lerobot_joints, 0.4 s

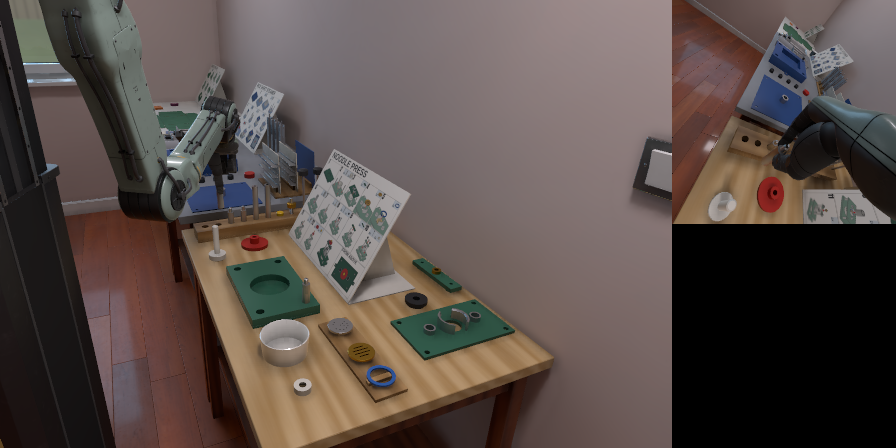R joints -78 11 101 12 -75 -19, 139 557 946, 0 2 -100, -14 99 2, 3, tips 20 40 148, 22 72 150, 8 54 76, -14 50 68. Torso joints 765. Base. Camera 391 -726 1397, 6 91 -40, 100 -5 3
{"j1.pos": -77.8, "j2.pos": 10.5, "j3.pos": 100.6, "j4.pos": 12.2, "j5.pos": -75.1, "j6.pos": -19.4, "grip.pos": 3, "thumb_x.pos": 19.8, "thumb_y.pos": 40.2, "thumb_z.pos": 148.4, "index_x.pos": 21.9, "index_y.pos": 71.8, "index_z.pos": 150.3, "middle_x.pos": 8.4, "middle_y.pos": 53.6, "middle_z.pos": 76.4, "ring_x.pos": -13.7, "ring_y.pos": 50.1, "ring_z.pos": 68.1, "t1.pos": 764.9, "forward.pos": 0.0, "left.pos": 0.0, "turn_left.pos": 0.0}

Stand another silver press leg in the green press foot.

{"j1.pos": -67.8, "j2.pos": 1.2, "j3.pos": 110.7, "j4.pos": 21.2, "j5.pos": -81.1, "j6.pos": -33.9, "grip.pos": 0, "thumb_x.pos": 20.7, "thumb_y.pos": 50.5, "thumb_z.pos": 145.2, "index_x.pos": 23.3, "index_y.pos": 61.1, "index_z.pos": 147.1, "middle_x.pos": 8.4, "middle_y.pos": 53.5, "middle_z.pos": 76.4, "ring_x.pos": -13.4, "ring_y.pos": 51.9, "ring_z.pos": 67.3, "t1.pos": 764.9, "forward.pos": 0.0, "left.pos": 0.0, "turn_left.pos": 0.0}
